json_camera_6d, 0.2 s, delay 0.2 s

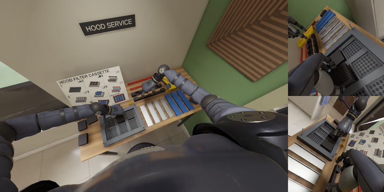R 29 -7 722, 0 53 85, -93 32 -20, 42, tips 15 8 124, 15 86 125, 6 44 74, -10 40 66, -22 39 60. L -182 149 709, -13 49 86, -92 27 -29, 33, tips 15 -14 124, 16 -78 126, 6 -45 62, -10 -42 56, -22 -42 51. Base. Head -18 58. Camera 747, 0 -53 -85
{"right": {"position": [0.029, -0.007, 0.722], "rotation": [0.379, 0.787, -0.488, -0.926, 0.322, -0.198], "gripper": 0.042, "thumb": [0.015, 0.008, 0.124], "index": [0.015, 0.086, 0.125], "middle": [0.006, 0.044, 0.074], "ring": [-0.010, 0.040, 0.066], "little": [-0.022, 0.039, 0.060]}, "left": {"position": [-0.182, 0.149, 0.709], "rotation": [0.374, 0.827, -0.420, -0.918, 0.267, -0.292], "gripper": 0.033, "thumb": [0.015, -0.014, 0.124], "index": [0.016, -0.078, 0.126], "middle": [0.006, -0.045, 0.062], "ring": [-0.010, -0.042, 0.056], "little": [-0.022, -0.042, 0.051]}, "base": [0.000, 0.000, 0.000], "head": [-0.315, 1.013]}

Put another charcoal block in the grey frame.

{"right": {"position": [0.029, -0.007, 0.722], "rotation": [0.379, 0.787, -0.488, -0.926, 0.322, -0.198], "gripper": 0.041, "thumb": [0.015, 0.008, 0.124], "index": [0.015, 0.085, 0.125], "middle": [0.006, 0.044, 0.075], "ring": [-0.010, 0.041, 0.066], "little": [-0.021, 0.039, 0.060]}, "left": {"position": [-0.182, 0.160, 0.725], "rotation": [0.377, 0.826, -0.419, -0.917, 0.270, -0.292], "gripper": 0.018, "thumb": [0.016, -0.029, 0.122], "index": [0.017, -0.063, 0.124], "middle": [0.006, -0.045, 0.063], "ring": [-0.010, -0.041, 0.057], "little": [-0.021, -0.042, 0.051]}, "base": [0.000, 0.000, 0.000], "head": [-0.318, 1.011]}
